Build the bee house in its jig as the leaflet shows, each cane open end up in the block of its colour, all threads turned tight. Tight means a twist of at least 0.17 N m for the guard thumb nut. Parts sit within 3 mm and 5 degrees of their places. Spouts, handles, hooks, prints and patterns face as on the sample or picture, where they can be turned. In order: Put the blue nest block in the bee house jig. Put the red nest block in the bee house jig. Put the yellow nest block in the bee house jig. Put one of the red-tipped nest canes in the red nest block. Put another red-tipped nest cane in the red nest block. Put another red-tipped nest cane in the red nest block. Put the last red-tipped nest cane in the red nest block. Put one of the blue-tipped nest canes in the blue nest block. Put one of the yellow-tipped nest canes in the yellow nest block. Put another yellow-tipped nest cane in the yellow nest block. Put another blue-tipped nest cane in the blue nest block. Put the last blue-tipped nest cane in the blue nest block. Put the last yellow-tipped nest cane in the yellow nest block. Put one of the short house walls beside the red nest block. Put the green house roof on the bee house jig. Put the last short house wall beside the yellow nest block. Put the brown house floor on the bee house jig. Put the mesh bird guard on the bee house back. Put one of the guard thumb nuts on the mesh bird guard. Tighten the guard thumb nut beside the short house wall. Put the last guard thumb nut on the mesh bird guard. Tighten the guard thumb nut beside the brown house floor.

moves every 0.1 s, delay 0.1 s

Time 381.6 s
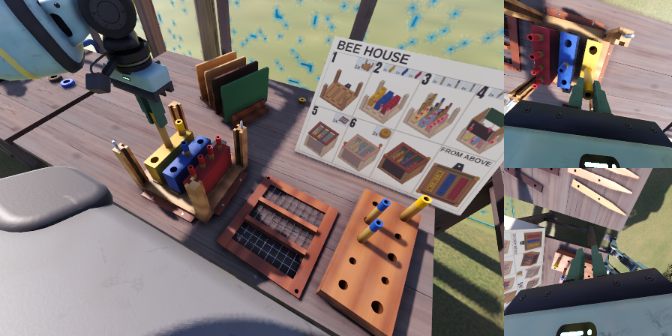C552 R618548255500600500503500400014e627516181 L447582342500600500412500547017e380539307 E529551

L500521500
L500526500
L500526500
L500523500
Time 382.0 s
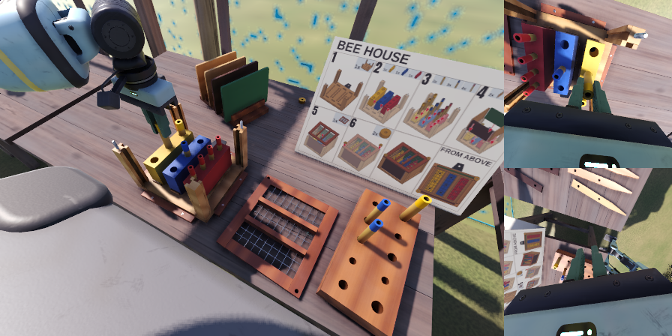C552 R618548255500600500503500400014e627516181 L447592342500600500412500547017e379541307 E529552

L500515501
L500508500
L500504500
L500503500
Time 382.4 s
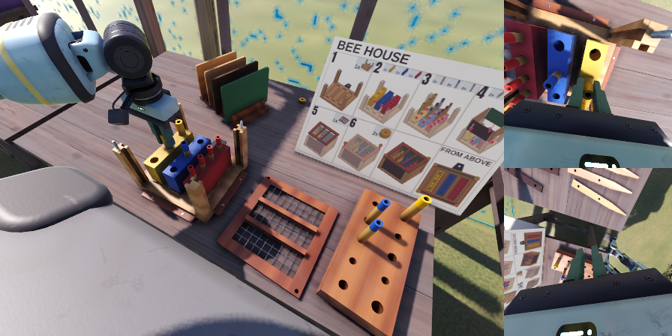C552 R618548255500600500503500400014e627516181 L447598342500600500412500547017e379542307 E529552

hold
hold
hold
L500500500500500500512
hold
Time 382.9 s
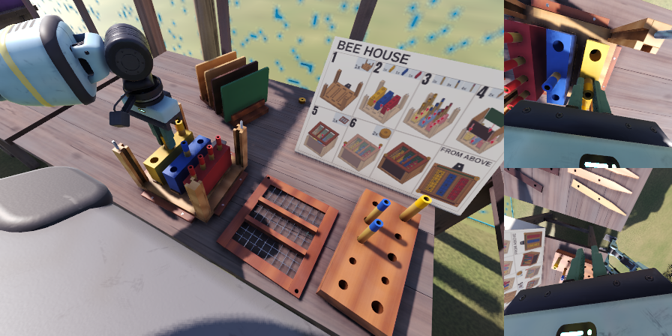C552 R618548255500600500503500400014e627516181 L447599342500600500412500547017e379542307 E529552

hold
hold
L500492500
L500478500
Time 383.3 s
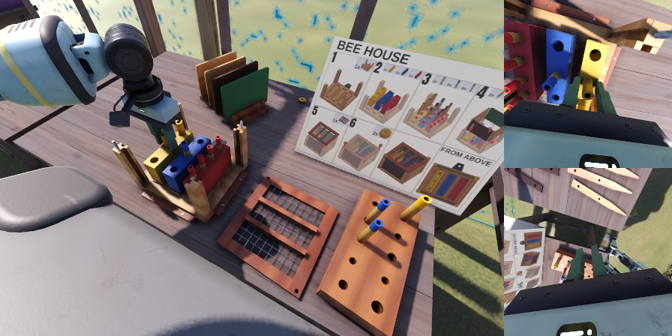C552 R618548255500600500503500400014e627516181 L447599342500600500412500547029e379542307 E529552

L504466498
L513458493
L522463489500503500500
L528478486500508501500e519490516
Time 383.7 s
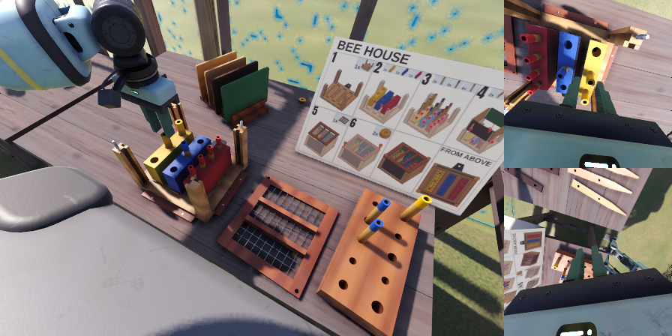C552 R618548255500600500503500400014e627516181 L451583341501600500412500547029e383539310 E529552

L534491483500513501500e521491517
L540497480500516500500
L544500477499517500500
L548502475499516500500
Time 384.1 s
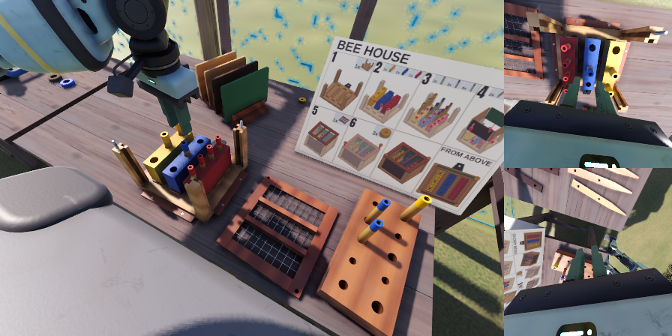C552 R618548255500600500503500400014e627516181 L467579332500600500423500564029e395536318 E529552

L549502475500515500500
L550502475500515500500e545494519
L549502475500515500500
L549502475500516499500
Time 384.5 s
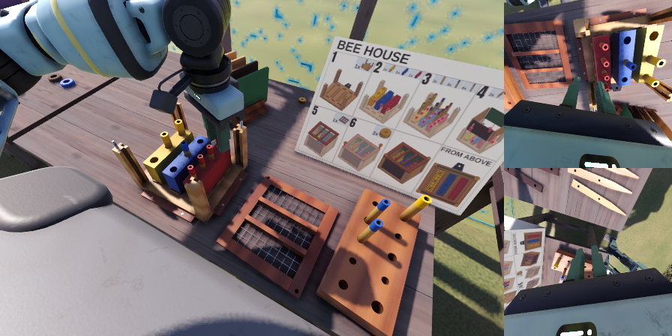C552 R618548255500600500503500400014e627516181 L485580323499600500438500578029e410535325 E529552

L549503475500516499500
L549502475500515500500
L549502475500515500500e555495502
L549502475500515500500
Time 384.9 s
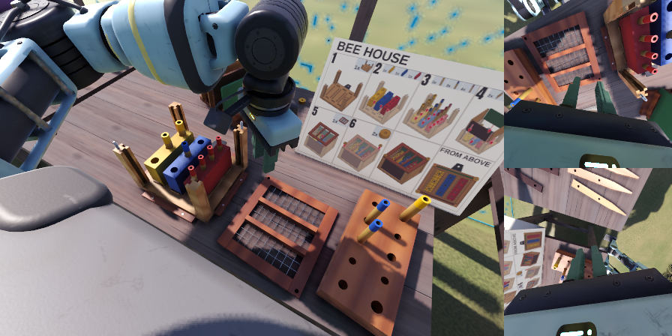C552 R618549255500600500503500400014e627516181 L509582311499600500461500592029e439534330 E529552

L548502475500515500500
L549502474500516499500
L548502475500516499500
L546502476500516500500e547499485
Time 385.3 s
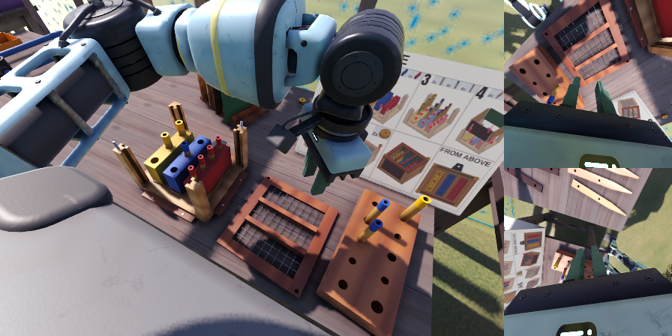C552 R618548255500600500503500400014e627516181 L531582300499600500484500599029e462534326 E529552

L541503479500516500500e541498484
L534503482500515499500
L528504485500510499500
L524507487500505500500
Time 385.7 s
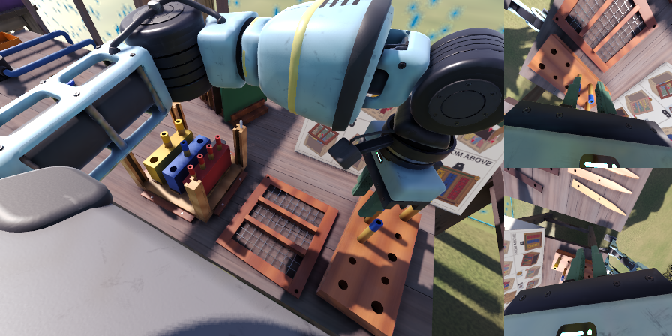C552 R618548255500600500503500400014e627516181 L546583292499600500504500600029e475533321 E529552

L517510492
L508512497
L501510500
L499505500
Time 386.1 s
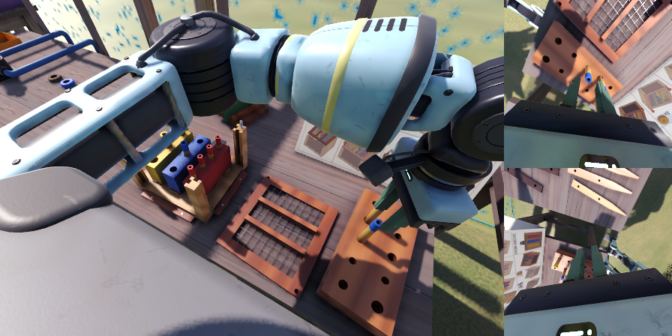C552 R618548255500600500503500400014e627516181 L553587288499600500509500600029e483536317 E529552

L500502500
hold
hold
hold
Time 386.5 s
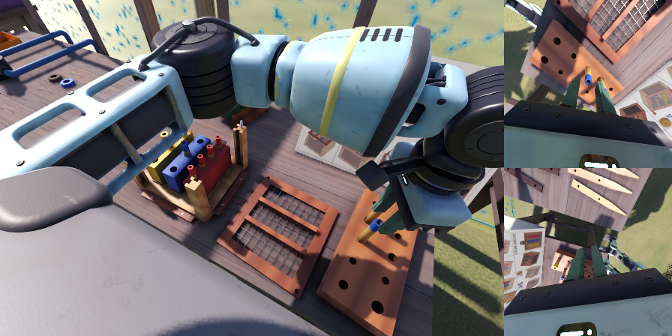C552 R618548255500600500503500400014e627516181 L553588288499600500509500600029e483537317 E529552

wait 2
L501505501499500499497
L501511501
L501517500
L501519500
L500520500e498508501
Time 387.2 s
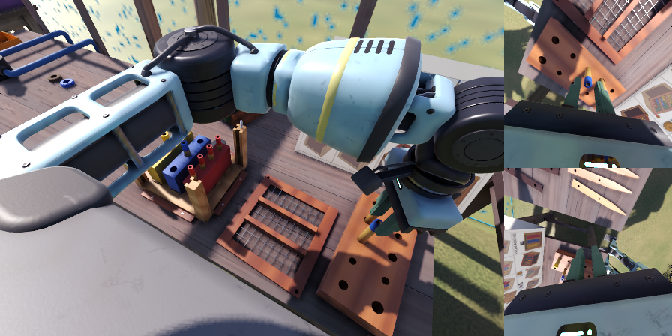C552 R618548255500600500503500400014e627516181 L554593288500600499509501600026e482541317 E529552

L499518500e498506501
L500510500
L500504500
hold
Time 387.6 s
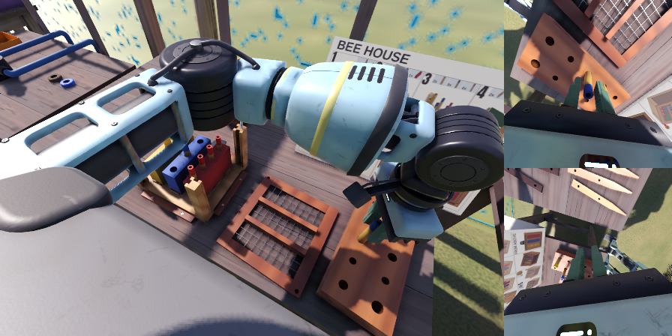C552 R618548255500600500503500400014e627516181 L554600288500600499509501600026e482543317 E529552

hold
L500500501500500500483
hold
L500500500
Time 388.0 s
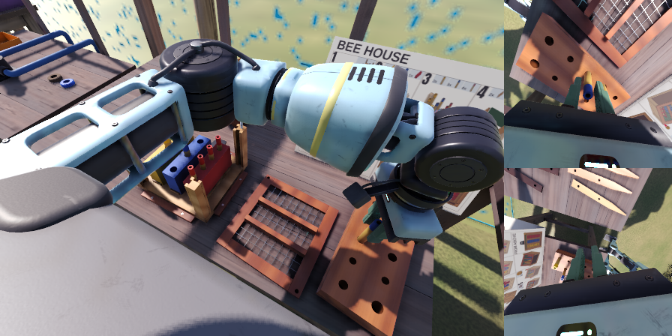C552 R618548255500600500503500400014e627516181 L554600288500600499509501600018e482543317 E529552

hold
hold
L500499500500500500494
L500498500
L500496500
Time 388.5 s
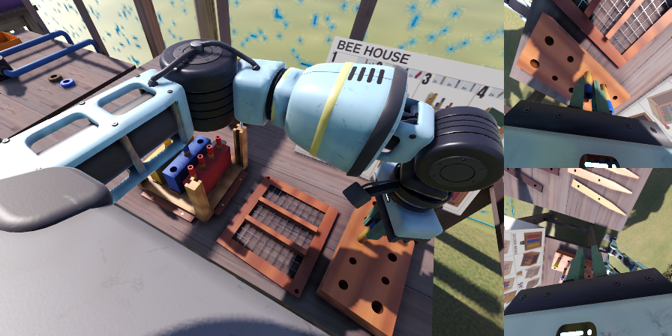C552 R618548255500600500503500400014e627516181 L554600288500600499509501600014e482543317 E529552

L500496500
hold
hold
hold
L500487500
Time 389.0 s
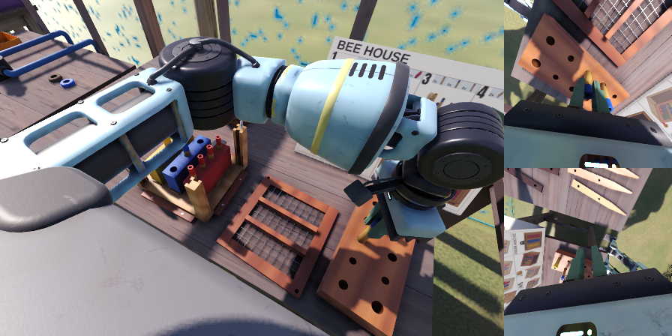C552 R618548255500600500503500400014e627516181 L554598288500600499509501600014e482542317 E529552

L500472500
L497460502
L492456505
L481460513500498500500e481478509
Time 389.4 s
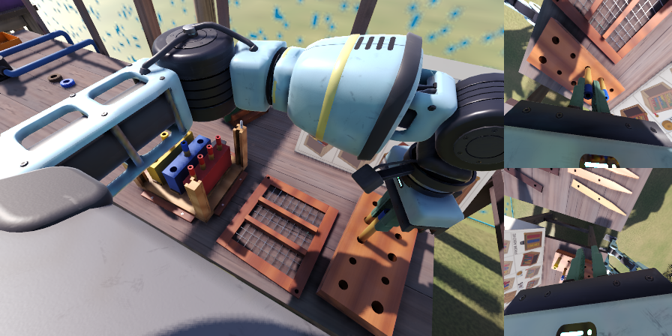C552 R618548255500600500503500400014e627516181 L553585289500600499509501600014e481535318 E529552

L471470519500495500500e470482514
L463479525499491500500e462489517
L460486528499489500500e457494517
L458492529500490501500
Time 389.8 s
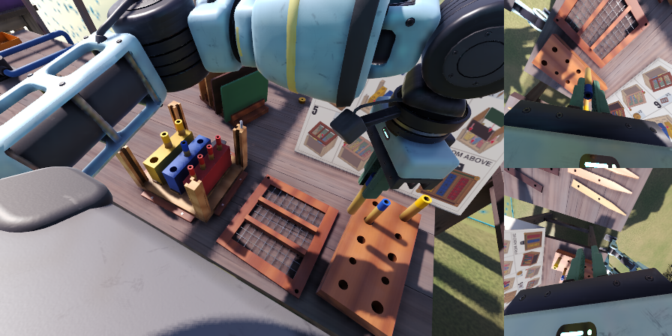C552 R618548255500600501503501400014e627516181 L542574296501600499501501600014e470529323 E529551

L457493528500491501500
L457493528500491501500
L458493529500491500500
L458494529500491500500
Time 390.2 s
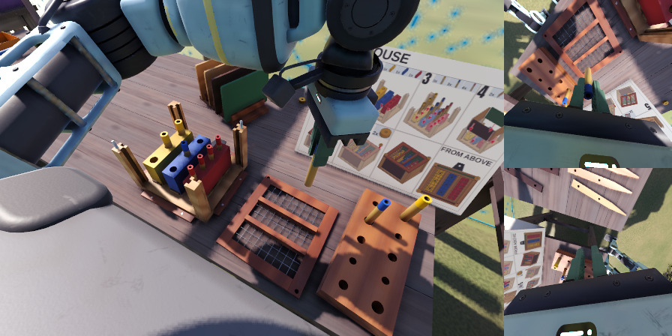C552 R618548255500600501503501400014e627516181 L523570308501600499486501599014e450529328 E529552

L457494529500491500500e454500501
L458493528500491501500e456496498
L458493528500491501500
L458493529500491500500
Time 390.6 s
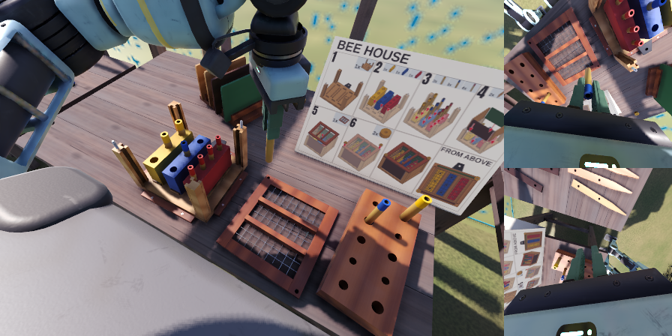C552 R618548255500600501503501400014e627516181 L505568321501600499473501596014e430529329 E529552

L457493529500491500500
L457493529500491500500
L457494528500490501500
L458497528500489501500e468502489
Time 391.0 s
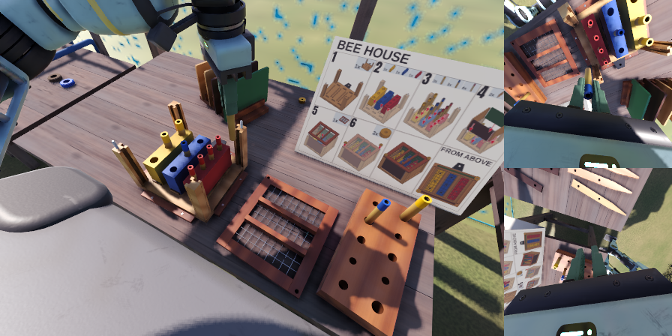C552 R618548255500600500503500400014e627516181 L484564335501600499458501591014e409531325 E529552

L461502527500489500500e470503489
L469513521500493500500e477507490
L477525515e482511492
L488528509e489509495
